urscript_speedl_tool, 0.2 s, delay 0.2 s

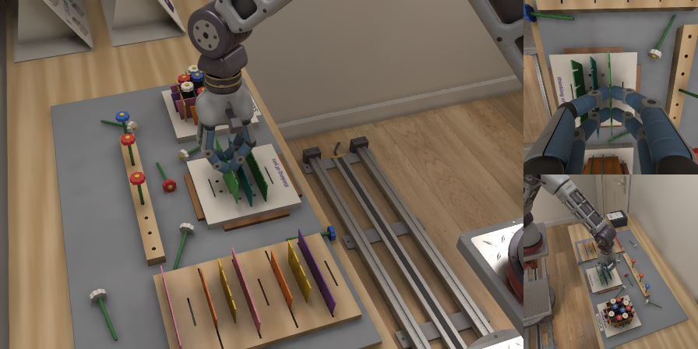R -61 682 741, 0 100 -9, -95 -3 -31, 0, tips 18 -7 146, 18 6 146, -18 6 146, -18 -6 147. Base. Camera 777, 0 70 72, 100 0 0

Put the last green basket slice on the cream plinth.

speedl(in_tool([-0.014, -0.003, 0.006, 0.00, 0.00, 0.00]), a=5)
rq_move(255)
set_thumb([0.000, 0.000, 0.000])
set_index([0.000, 0.000, 0.000])
set_middle([0.000, 0.000, 0.000])
set_ring([0.000, 0.000, 0.000])
set_base([0.000, 0.000, 0.00])
